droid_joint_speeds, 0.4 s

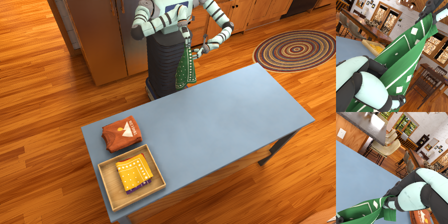R joints 88 54 -50 123 107 -139 148, 482 -121 1181, 24 6 -97, 92 -32 21, 0, tips 13 36 105, 17 44 106, 4 39 105. L joints 54 36 -51 100 113 -31 46, 444 -85 1065, -47 -86 -21, -87 49 0, 20, tips 13 -23 104, 18 -55 105, 3 -56 105. Torso joints 281. Base. Camera 1439 -755 2098, -50 27 -82, 44 90 3

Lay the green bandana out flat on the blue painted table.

[0.00, 0.00, 0.00, 0.00, 0.00, 0.00, 0.00, 1.00, 0.000, 0.000, 0.000, 0.000, 0.000, 0.000, 0.000, 0.000, 0.000, -0.13, -0.06, 0.04, -0.06, 0.06, -0.05, -0.18, 0.75, 0.000, 0.000, 0.000, 0.000, 0.000, 0.000, 0.000, 0.000, 0.000, 0.000, 0.000, 0.000, 0.000]
